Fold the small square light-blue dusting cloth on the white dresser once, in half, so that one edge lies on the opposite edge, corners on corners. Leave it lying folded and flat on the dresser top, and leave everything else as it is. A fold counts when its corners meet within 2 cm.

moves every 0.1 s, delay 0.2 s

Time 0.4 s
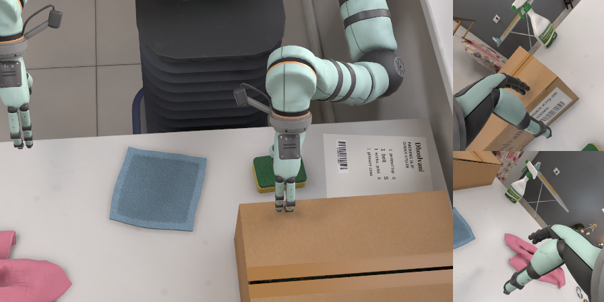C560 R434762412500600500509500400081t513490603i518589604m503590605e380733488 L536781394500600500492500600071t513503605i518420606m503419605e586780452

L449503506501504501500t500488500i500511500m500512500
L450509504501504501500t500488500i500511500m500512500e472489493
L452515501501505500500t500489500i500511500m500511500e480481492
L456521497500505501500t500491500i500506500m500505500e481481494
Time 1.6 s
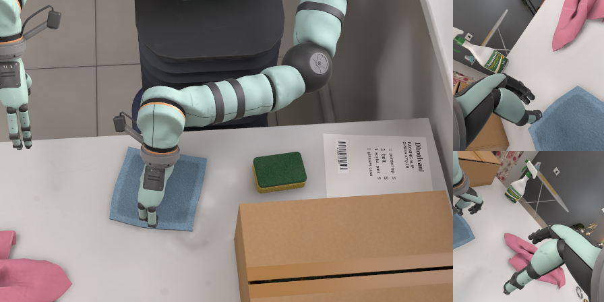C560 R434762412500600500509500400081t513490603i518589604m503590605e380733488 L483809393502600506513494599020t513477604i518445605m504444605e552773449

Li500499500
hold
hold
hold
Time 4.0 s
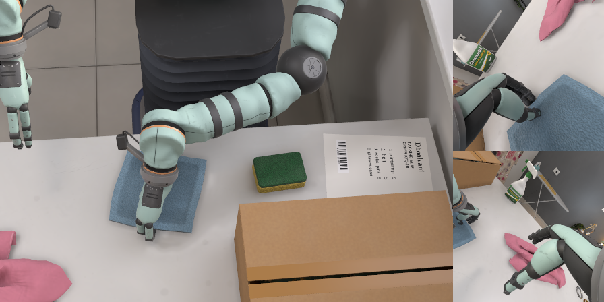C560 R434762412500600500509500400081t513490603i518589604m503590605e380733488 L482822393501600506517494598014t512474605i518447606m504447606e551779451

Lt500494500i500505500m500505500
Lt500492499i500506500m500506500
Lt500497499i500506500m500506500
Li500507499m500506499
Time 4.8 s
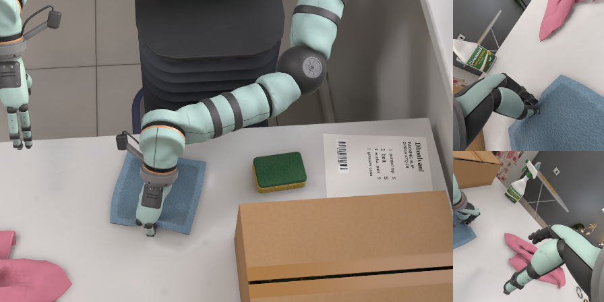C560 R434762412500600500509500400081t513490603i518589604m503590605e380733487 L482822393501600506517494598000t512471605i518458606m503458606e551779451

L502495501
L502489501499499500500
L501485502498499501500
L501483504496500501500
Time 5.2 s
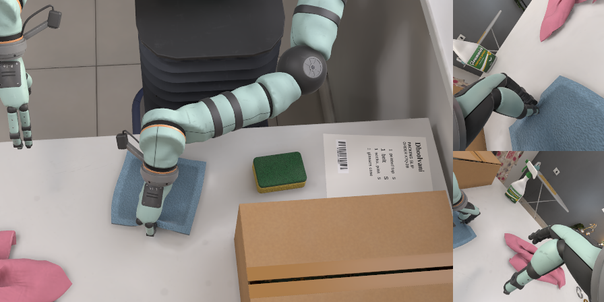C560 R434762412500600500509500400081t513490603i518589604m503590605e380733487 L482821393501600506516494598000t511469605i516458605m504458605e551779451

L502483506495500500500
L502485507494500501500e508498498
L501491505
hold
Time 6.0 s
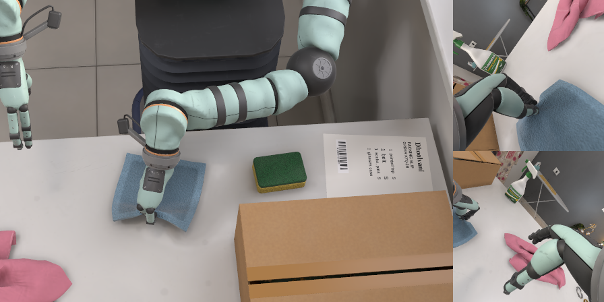C560 R434762412500600500509500400081t513490603i518589604m503590605e380733488 L482813394499600498516502599000t511469605i516458605m504458605e555778450

hold
hold
hold
hold
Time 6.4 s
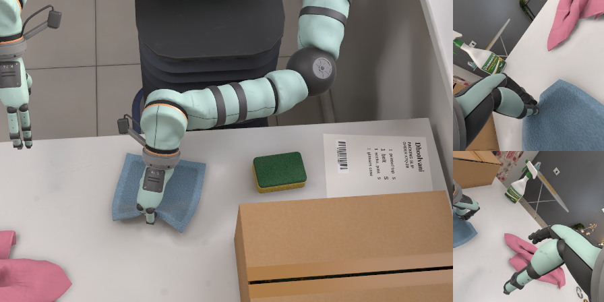C560 R434762412500600500509500400081t513490603i518589604m503590605e380733488 L483813395499600498516502599000t511469605i516458605m504458605e555778450

L502494509495500500500
L503490518490500501500
L504490525487500502500
L505491529486500501500
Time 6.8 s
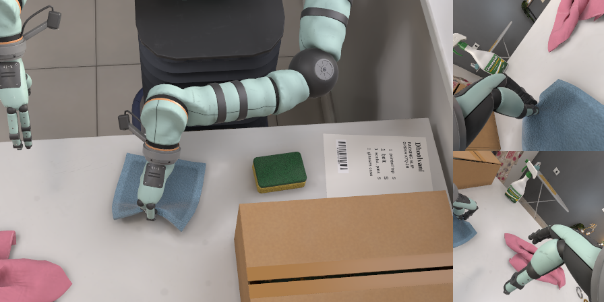C560 R434762412500600500509500400081t513490603i518589604m503590605e380733488 L483812397499600493516507598000t511469605i516458605m504458605e556779450

L505494530486499501500
L505497530486499502500e511516508
L504501531485500502500e510517509
L504505530485500501500e508519511
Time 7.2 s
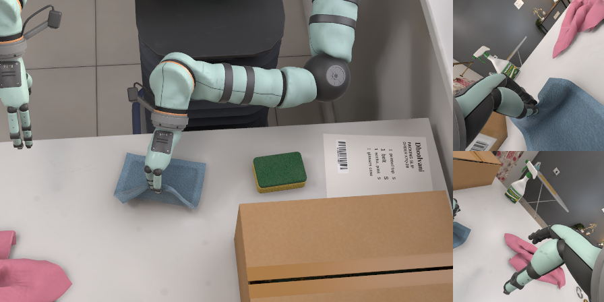C560 R434762412500600500509500400081t513490603i518589604m503590605e380733488 L485809408496596472515528595000t511469605i516458605m504457605e563786453

L504509528485499501500e506518512
L504511526484499502500e505516511
L503513521485499502500
L503514515487500501500
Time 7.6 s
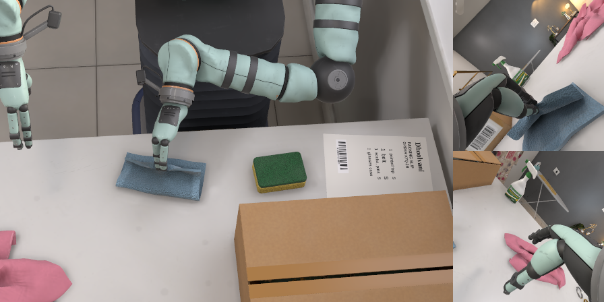C560 R434762412500600500509500400081t513490603i518589604m503590605e380733488 L487812419493587451513550586000t511469605i516458605m504457605e567794457

L502513509491500500500
L501511505496500500500
L501506503
L501501502499500500500
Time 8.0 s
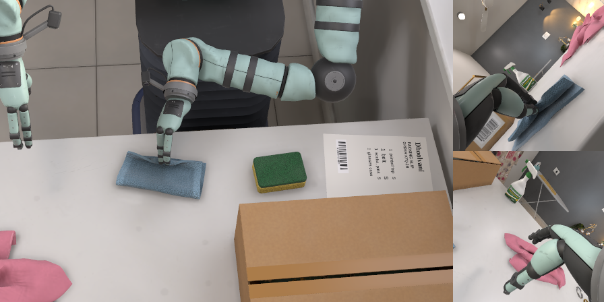C560 R434762412500600500509500400081t513490603i518589604m503590605e380733487 L488818424491577437511564576000t511468605i516458605m504457605e569799461

hold
hold
Le499496497
Le498487490
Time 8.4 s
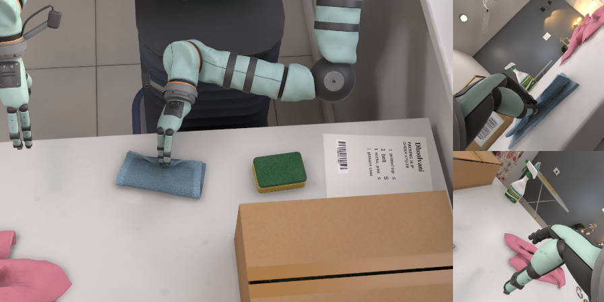C560 R434762412500600500509500400081t513490603i518589604m503590605e380733487 L488819425491576436512565575000t511468605i516458605m504457605e569800462

Le497479484
Le495476482
L501498501501500501500t503485495i501507497m500503498e496481487
L501496501t502497498i502497500m499495500e498491495
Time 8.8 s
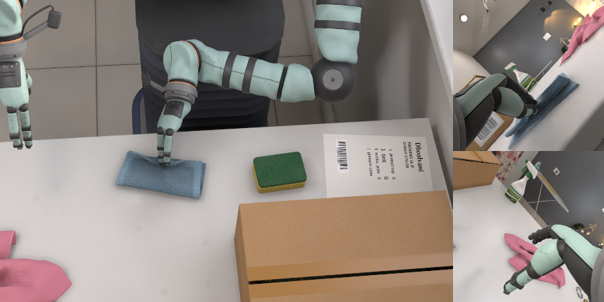C560 R434762412500600500509500400081t513490603i518589604m503590605e380733487 L488819425491576436511565575000t511468605i516457605m504457605e568795458

L501495503501499500500t502508499i501487501m499488500e499498499
L501496505502499500500t501512499i500484500m500485500e500501500
L501496507505500500500t501513499i500484499m500488500
L502495509510500499500t500507500i500491499m500494500
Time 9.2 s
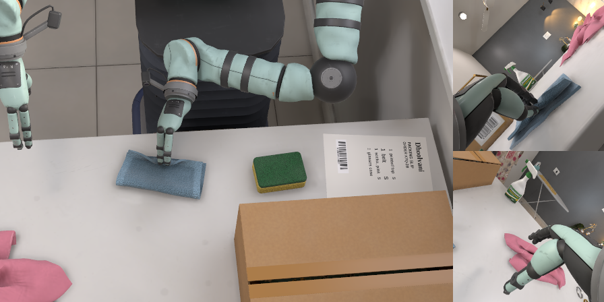C560 R434762412500600500509500400081t513490603i518589604m503590605e380733488 L488818425491577437511564576008t513471604i518452607m503450605e567791455

L502496511514500498500
L502497512516500498500e501501501
L502498510517500498500i500501500e500497498
L501500507518500498500e499498498
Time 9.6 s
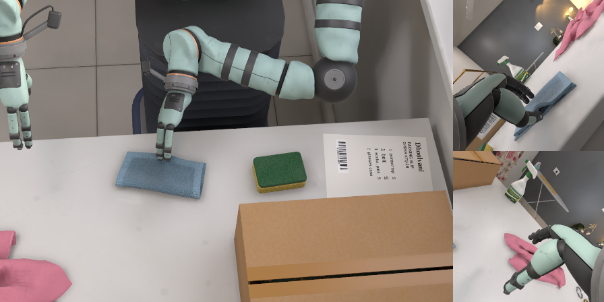C560 R434762412500600500509500400081t513490603i518589604m503590605e380733488 L488817430493587451512550586027t513481604i518440605m503441605e568793456

L501503503518500498500e498499499
L501505500518500498500
L501506499517500499500
L500506499515500499500
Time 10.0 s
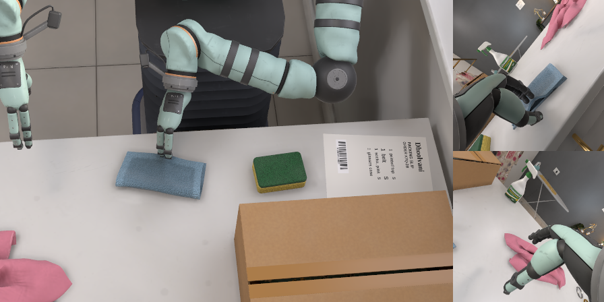C560 R434762412500600500509500400081t513490603i518589604m503590605e380733487 L489819432497597476514524596027t513481604i518441605m503441605e567792456

L500499499510500499500
L501490500
L501480503499500500500
L501470506496500500500e497487492
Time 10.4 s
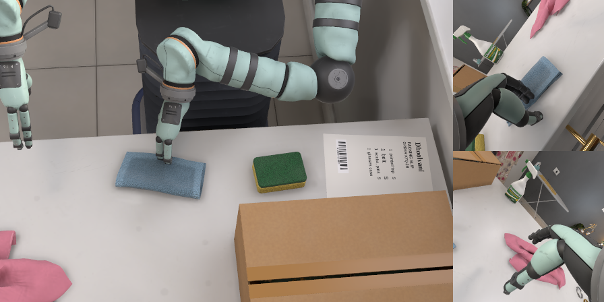C560 R434762412500600500509500400081t513490603i518589604m503590605e380733488 L489820432499600495514505599027t513481604i518441605m503441605e566792456

L501460511494500501500e498470483
L502454516494500501500e498452477
L503456518494500501500e497441477
L503462518494500500500e496436481
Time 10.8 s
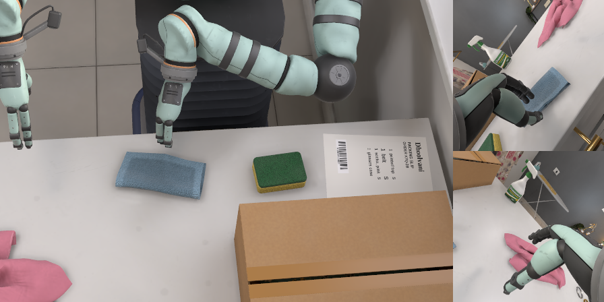C560 R434762412500600500509500400081t513490603i518589604m503590605e380733488 L489806435498599489514512598027t513481604i518441605m503441605e565785452

L503474513e496452489
L502488506499499500500e498478496
hold
L501499501
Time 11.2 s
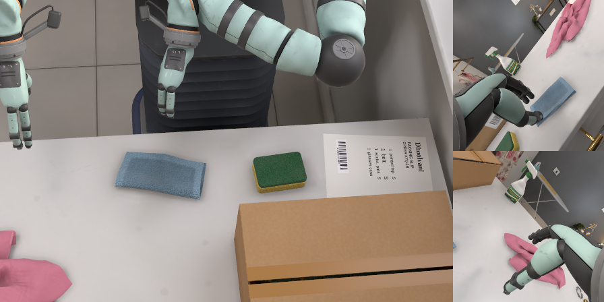C560 R434762412500600500509500400081t513490603i518589604m503590605e380733488 L490793441497598482514519597027t513481604i518441605m503441605e564761444

hold
hold
hold
hold
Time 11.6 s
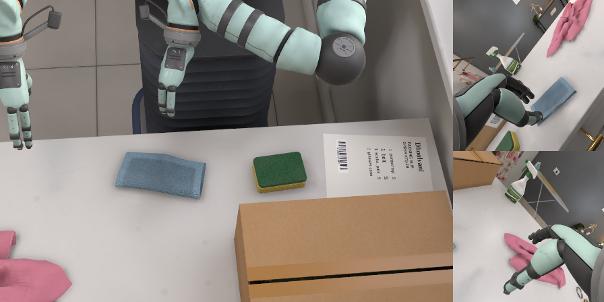C560 R434762412500600500509500400081t513490603i518589604m503590605e380733487 L490793441497598482513518597027t513481604i518441605m503441605e564759444

hold
hold
hold
hold
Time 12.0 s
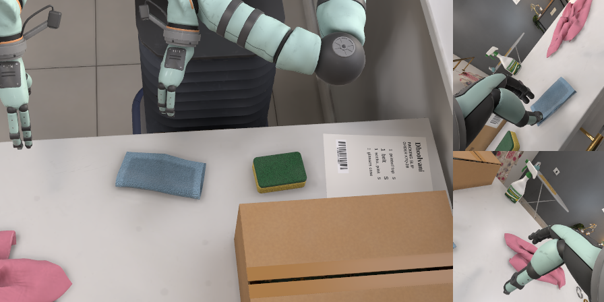C560 R434762412500600500509500400081t513490603i518589604m503590605e380733488 L490793441497598482513518597027t513481604i518441605m503441605e564759444

hold
hold
hold
hold
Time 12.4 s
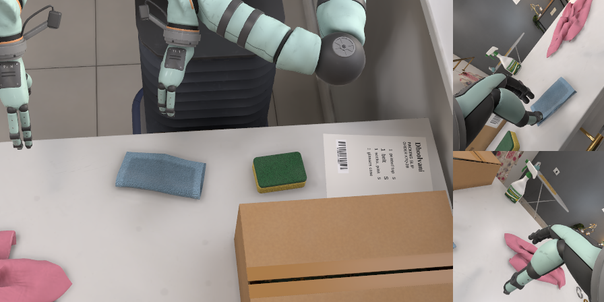C560 R434762412500600500509500400081t513490603i518589604m503590605e380733488 L490793441497598482513518597027t513481604i518441605m503441605e564759444

done
